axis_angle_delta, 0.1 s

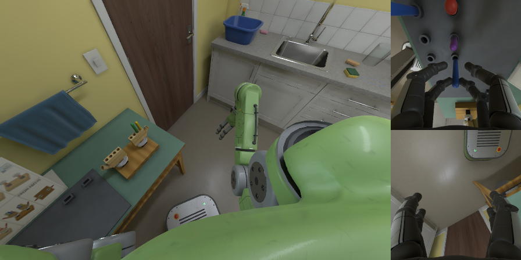R 381 -341 219, 0 0 -100, 0 100 0, 126, tips 18 -74 147, 18 74 147, -18 74 147, -18 -74 147. L 188 603 114, 14 -22 -97, 85 52 0, 32, tips 19 24 147, 18 -24 147, -18 -13 148, -18 13 148. Base. Camera 97 -23 805, 51 -20 -84, -36 -93 0

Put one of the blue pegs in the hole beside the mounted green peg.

right position: 0.0 0.0 0.0; rotation: 0.96 -0.29 0.06 0.1; index: 0.0 0.0 0.0; middle: 0.0 0.0 0.0; ring: 0.0 0.0 0.0
left position: 2.2 -0.7 1.8; rotation: -0.96 0.26 -0.11 0.2; gripper: 3.2; thumb: 0.0 0.0 0.0; index: 0.0 0.0 0.0; middle: 0.0 1.3 -0.5; ring: 0.0 -1.2 -0.5
base: 0.0 0.0 0.0
